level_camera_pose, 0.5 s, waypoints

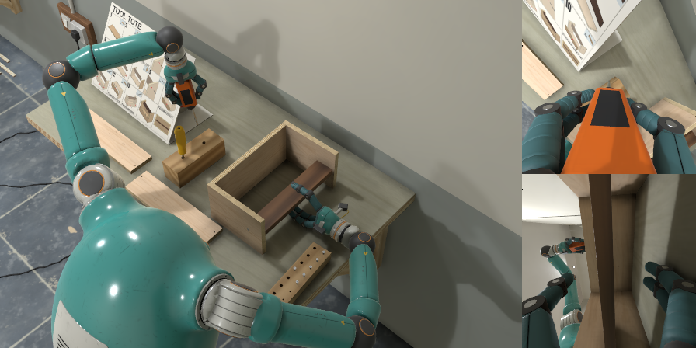R 52 1533 1230, -74 -2 67, -1 100 2, 100, tips 0 -59 145, 12 58 147, -12 57 147. L -254 1381 1501, 9 99 12, 99 -11 12, 35, tips 0 26 145, 12 -26 146, -12 -26 146. Base. Camera 1605, -2 76 65, 100 3 0
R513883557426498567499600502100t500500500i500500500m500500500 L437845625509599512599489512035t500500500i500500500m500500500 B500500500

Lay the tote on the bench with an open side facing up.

R517876547421514560518598501105i500502499m500505499 L437845625510599512599489512020t500463482i500528490m500531487
